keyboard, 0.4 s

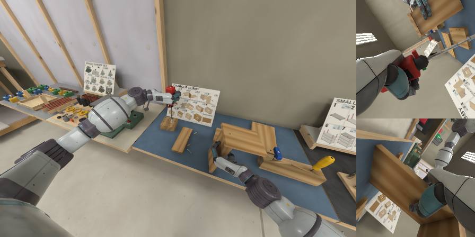R 231 513 413, 12 -2 99, -99 -1 12, 11, tips 25 40 153, 33 73 155, 5 69 153. L 8 337 681, 71 3 70, -70 9 70, 0, tips 14 -54 142, 28 -39 132, 8 -43 97. Base. Head 22 38. Camera 1447, 0 62 79, 100 0 0

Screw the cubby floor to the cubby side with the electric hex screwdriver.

R> x11 L> d55 r39 s59 e5
